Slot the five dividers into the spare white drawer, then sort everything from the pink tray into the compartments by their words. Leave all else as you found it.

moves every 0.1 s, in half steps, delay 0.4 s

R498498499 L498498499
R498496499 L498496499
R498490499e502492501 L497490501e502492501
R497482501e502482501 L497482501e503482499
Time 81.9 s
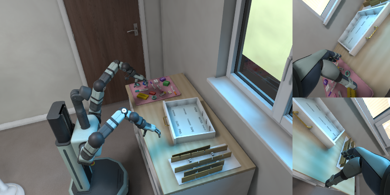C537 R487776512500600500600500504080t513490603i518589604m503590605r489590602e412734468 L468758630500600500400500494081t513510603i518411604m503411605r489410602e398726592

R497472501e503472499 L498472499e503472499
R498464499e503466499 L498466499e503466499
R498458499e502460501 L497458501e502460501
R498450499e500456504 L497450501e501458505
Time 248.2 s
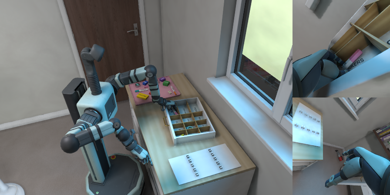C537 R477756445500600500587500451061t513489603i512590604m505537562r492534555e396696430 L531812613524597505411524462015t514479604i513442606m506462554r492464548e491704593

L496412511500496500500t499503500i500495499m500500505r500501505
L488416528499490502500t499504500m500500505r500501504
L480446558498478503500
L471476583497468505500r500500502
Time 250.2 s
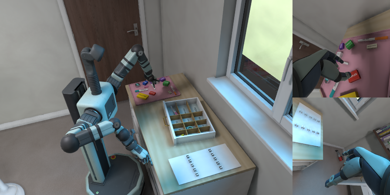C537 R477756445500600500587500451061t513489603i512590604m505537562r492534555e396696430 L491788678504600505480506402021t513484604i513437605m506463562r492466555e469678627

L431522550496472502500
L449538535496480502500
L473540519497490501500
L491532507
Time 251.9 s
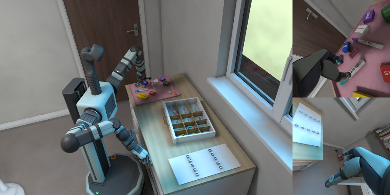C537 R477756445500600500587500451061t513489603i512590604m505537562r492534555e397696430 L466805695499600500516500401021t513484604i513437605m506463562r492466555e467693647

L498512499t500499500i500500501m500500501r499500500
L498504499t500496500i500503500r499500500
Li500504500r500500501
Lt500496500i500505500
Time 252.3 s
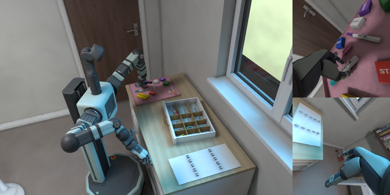C537 R477756445500600500587500451061t513489603i512590604m505537562r492534555e397696430 L466814695499600500516500401017t513480604i513439605m506463562r492466555e468701651

Lt500496500
Lt500495500i500505500
Li500505500
Lt500495500i500506500
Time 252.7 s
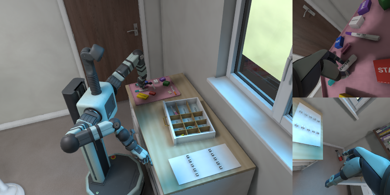C537 R477756445500600500587500451061t513489603i512590604m505537562r492534555e397696430 L466814695500600501516501401013t513478604i513442605m506463563r491466556e468701651

Lt500495500i501506500
Lt500496499i500504499m500500499r500500499
L498504499t501492497i502508497m500500497r500500497
L498492499i501508497
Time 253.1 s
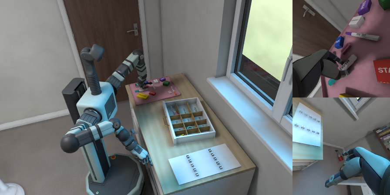C537 R477756445500600500587500451061t513489603i512590604m505537562r492534555e397696430 L466814695500600501516501401009t513476605i513446606m506463563r492466556e468701651

L497474501t501490497i502509497m500500497
L497444501i501508498m500500497r500500498e488450481
L499418497500502500500
L509404489498506499500
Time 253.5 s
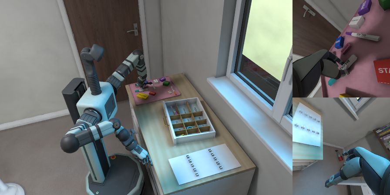C537 R477756445500600500587500451061t513489603i512590604m505537562r492534555e397696430 L466814695500600500516500401007t513475605i513448605m506463561r492466554e468700650

L523406481497510501500i501509498m500500497r500500498
L546432467495520501500
L565464453495532501500
L577486446493536500500t501491498m500500498r500499498
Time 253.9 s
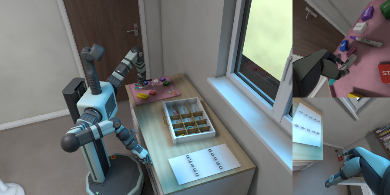C537 R477756445500600500587500451061t513489603i512590604m505537562r492534555e397695430 L466801695500600500515500401006t513474604i513448606m506463558r492466552e464686643

L578496444493536500500
L576500443493536500500
L573500444493536500500
L572498443491536499500
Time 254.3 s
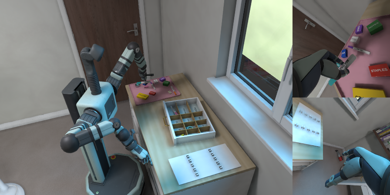C537 R477756445500600500587500451061t513489603i512590604m505537562r492534555e397696430 L478788687499600497496497400006t513474604i513449606m506463555r492466550e463677634

L567498438491536499500
L561500434493536500500
L557500432495536501500
L552498429492536502500
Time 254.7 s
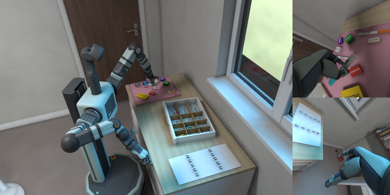C537 R477756445500600500587500451061t513489603i512590604m505537562r492534555e397696430 L495788674497600492469491405006t513474604i513449606m506463554r492465549e466677629

L544498426492534502500
L539498423493534503500
L535500418493536503500
L531500413493536503500
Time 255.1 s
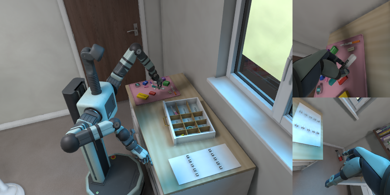C537 R477756445500600500587500451061t513489603i512590604m505537562r492534555e397696430 L509788659493599488445486418006t513474604i513449606m506463554r492465549e468676624

L526498413495536504500
L521498410495536504500
L518500408494536506500
L516500407494536506500
